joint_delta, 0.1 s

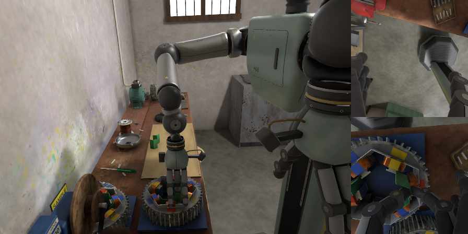R joints 85 9 -108 97 -62 -8 96, 441 56 127, 2 15 -99, 16 97 16, 0, tips 0 -6 143, 23 78 145, 0 6 146, -23 78 145. L joints 18 137 -21 135 -58 32 -141, 303 451 400, 0 0 -100, 0 -100 0, 126, tips 0 76 145, 23 -74 147, 0 -74 147, -23 -74 147. Torso joints 814. Base. Camera 529 684 649, -13 -92 -38, -99 16 -4

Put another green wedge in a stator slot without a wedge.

R495500497497504496496500t500528482i500500500m500455461r500500500 B500500500
